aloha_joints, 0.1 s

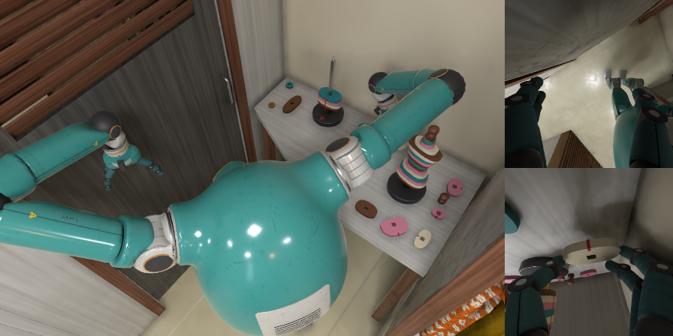R joints 58 97 -87 94 -91 86 -96, 217 -610 55, -53 -25 -81, 32 -94 9, 68, tips 0 -44 146, 12 51 146, -12 32 146. L joints 0 134 24 135 -55 70 -43, 278 282 285, 7 7 -100, -8 -99 -8, 126, tips 0 75 145, 12 -74 147, -12 -74 147. Torso joints 485. Base. Camera -387 74 1113, 55 -11 -82, -34 -93 -10
[0.005, 2.341, 0.417, 2.350, -0.957, 1.214, -0.757, 1.00, 0.000, 0.075, 0.145, 0.012, -0.074, 0.147, -0.012, -0.074, 0.147, 1.014, 1.686, -1.515, 1.634, -1.582, 1.508, -1.675, 0.54, 0.000, -0.044, 0.146, 0.012, 0.051, 0.146, -0.012, 0.032, 0.146, 0.485, 0.000, 0.000, 0.000]

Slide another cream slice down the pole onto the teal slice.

[0.002, 2.342, 0.417, 2.349, -0.956, 1.213, -0.759, 1.00, 0.000, 0.075, 0.145, 0.012, -0.074, 0.147, -0.012, -0.074, 0.147, 1.086, 1.745, -1.464, 1.776, -1.636, 1.600, -1.721, 0.44, 0.000, -0.040, 0.146, 0.012, 0.039, 0.146, -0.012, 0.038, 0.146, 0.485, 0.000, 0.000, 0.000]
